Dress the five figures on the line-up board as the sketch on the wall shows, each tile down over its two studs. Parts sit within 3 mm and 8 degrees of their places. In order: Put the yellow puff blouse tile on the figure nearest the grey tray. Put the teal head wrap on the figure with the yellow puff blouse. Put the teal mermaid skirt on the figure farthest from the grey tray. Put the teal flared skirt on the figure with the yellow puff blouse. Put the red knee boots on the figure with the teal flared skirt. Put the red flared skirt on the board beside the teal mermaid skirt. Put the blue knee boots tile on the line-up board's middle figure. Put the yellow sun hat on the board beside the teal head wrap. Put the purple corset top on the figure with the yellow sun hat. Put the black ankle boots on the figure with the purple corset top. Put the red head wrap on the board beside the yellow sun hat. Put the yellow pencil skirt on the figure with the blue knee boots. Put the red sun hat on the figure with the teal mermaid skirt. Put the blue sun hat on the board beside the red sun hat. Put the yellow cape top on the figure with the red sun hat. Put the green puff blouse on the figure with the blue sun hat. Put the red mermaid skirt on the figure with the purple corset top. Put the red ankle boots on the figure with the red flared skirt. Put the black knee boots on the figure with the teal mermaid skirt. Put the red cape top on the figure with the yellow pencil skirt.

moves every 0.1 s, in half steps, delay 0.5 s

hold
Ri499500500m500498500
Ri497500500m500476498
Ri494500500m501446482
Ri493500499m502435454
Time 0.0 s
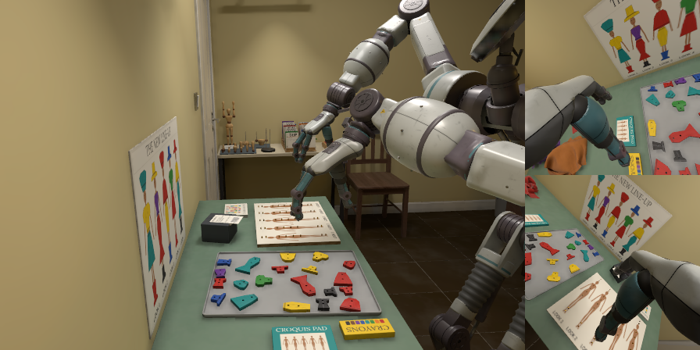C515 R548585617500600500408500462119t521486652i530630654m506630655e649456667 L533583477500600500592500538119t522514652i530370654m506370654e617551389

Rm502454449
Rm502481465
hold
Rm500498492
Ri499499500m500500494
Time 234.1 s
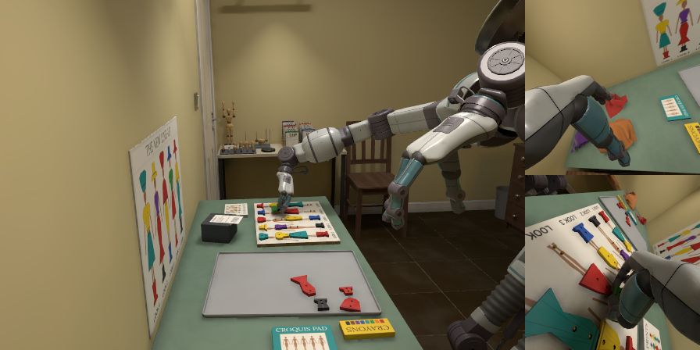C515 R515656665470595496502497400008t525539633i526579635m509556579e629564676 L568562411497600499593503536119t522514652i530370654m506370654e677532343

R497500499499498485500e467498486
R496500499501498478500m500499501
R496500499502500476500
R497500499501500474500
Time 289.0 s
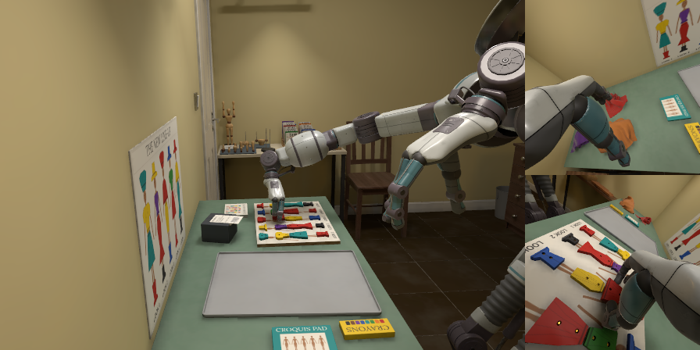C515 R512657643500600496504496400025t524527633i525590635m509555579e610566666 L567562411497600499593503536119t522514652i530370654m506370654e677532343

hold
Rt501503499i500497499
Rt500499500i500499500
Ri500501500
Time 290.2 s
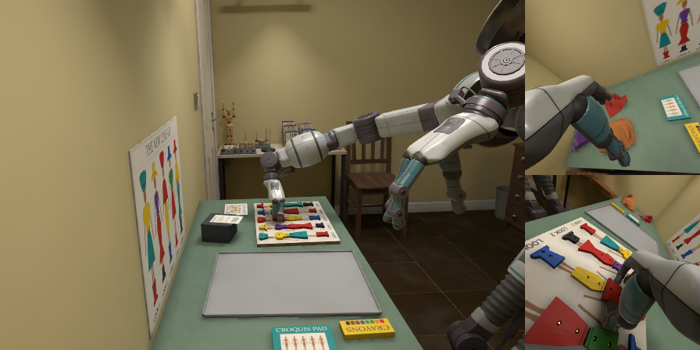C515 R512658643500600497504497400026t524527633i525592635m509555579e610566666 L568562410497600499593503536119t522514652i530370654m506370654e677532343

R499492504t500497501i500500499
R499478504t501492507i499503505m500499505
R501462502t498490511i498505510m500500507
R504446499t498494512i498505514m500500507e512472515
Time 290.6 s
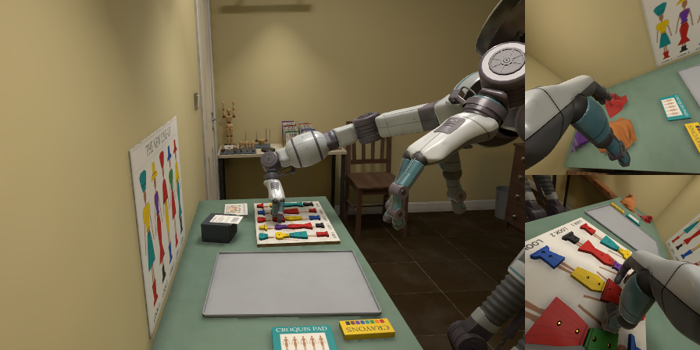C515 R512658643500600497504497400031t523523635i524595639m509555579e610566666 L568562410497600499593503536119t522514652i530370654m506370654e677532343

R507432502500502500500t501494510i499508511m500500507e518462521
R514416510500508500500t501497506i499507506m500500506e537458531
R526408518499516498500t503497503i500505502m500500505e555456540
R542406528497524499500t499499500i500502500e577454549
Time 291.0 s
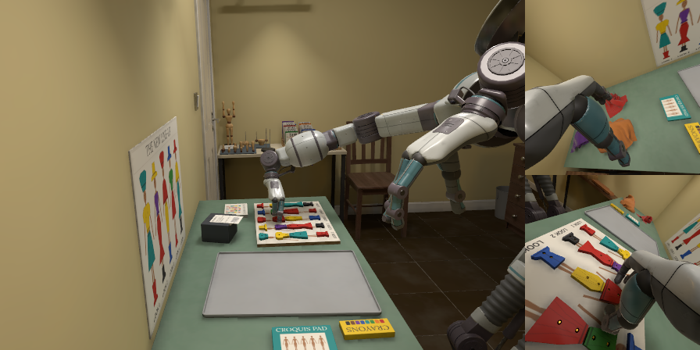C515 R512656643500600497503497400038t524517641i523597642m509555582e611565667 L567562411497600499593503536119t522514652i530370654m506370654e677532343

R556412537497530499500e593452552
R567426546498536501500t498499500
R578440551500542500500t499499500
R583454555500548500500
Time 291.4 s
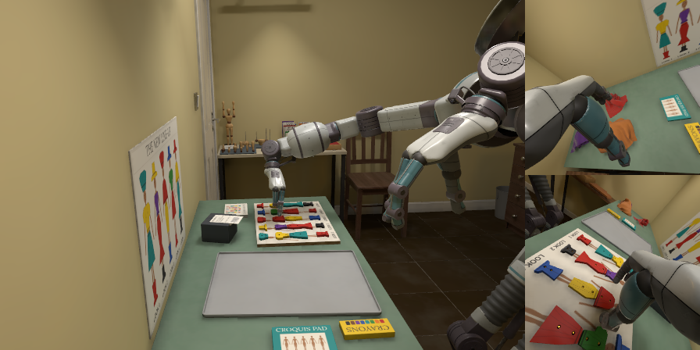C515 R513644644500600497501497400051t523509653i521606655m509555590e614559670 L567562410497600499593503536119t522514652i530370654m506370654e677532343

R589464558498550501500m500500501
R591474559498550501500
R592484561498550501500
R584490557498548501500
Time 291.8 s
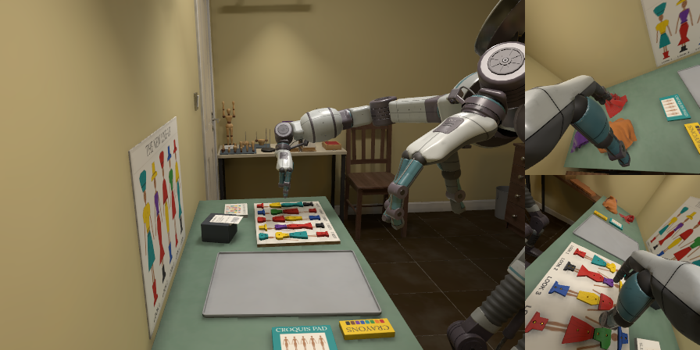C515 R525625652499600497478497402053t522508653i521608655m509555592e639548683 L568562411497600499593503536119t522514652i530370654m506370654e677533343

R575496550498542501500
R556500537500532500500
R536506523499520498500
R517508513500510500500
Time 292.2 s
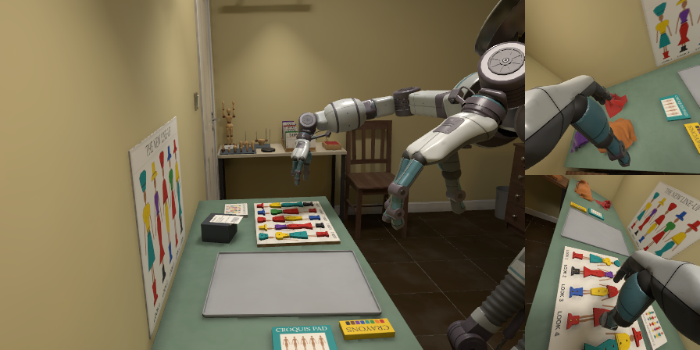C515 R540618662498600498450497413053t522508653i521608655m509555593e660541688 L568562411497600499593503536119t522514652i530370654m506370654e677533343

R506508504
R501506502500500500500
hold
hold
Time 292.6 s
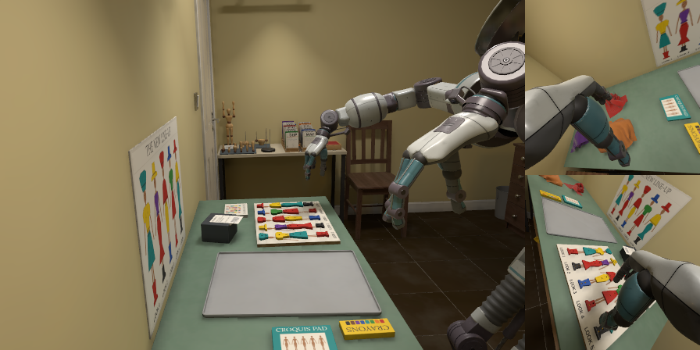C515 R555617672497600498427496432053t522508653i521608655m509555593e681532688 L568561411497600499593503536119t522514652i530370654m506370654e677533343

hold
hold
hold
hold
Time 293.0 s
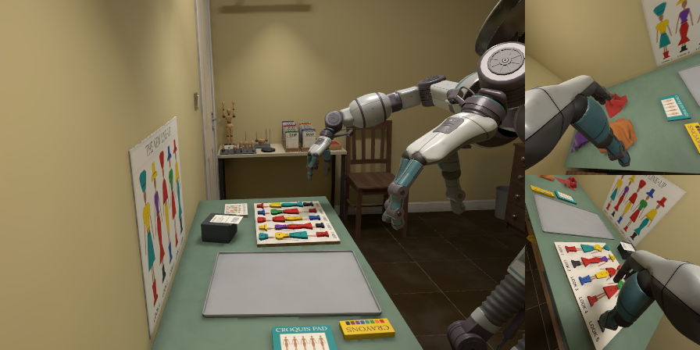C515 R557618674497600497424496435053t522508653i521608655m509555593e683531688 L568562411497600499593503536119t522514652i530370654m506370654e677533343

hold
hold
hold
hold
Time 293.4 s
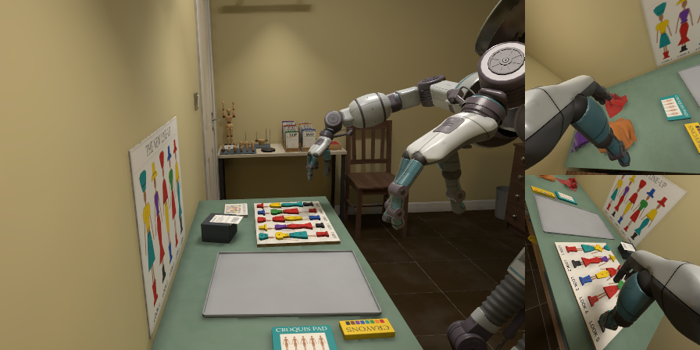C515 R557618674497600497424496435053t522508653i521608655m509555593e683531688 L568562411497600499593503536119t522514652i530370654m506370654e677533343

hold
hold
hold
hold
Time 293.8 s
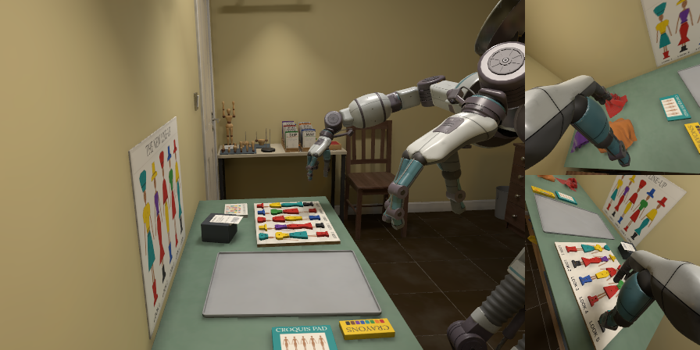C515 R557618674497600498424496435053t522508653i521608655m509555593e683531688 L568562411497600499593503536119t522514652i530370654m506370654e677533343

done
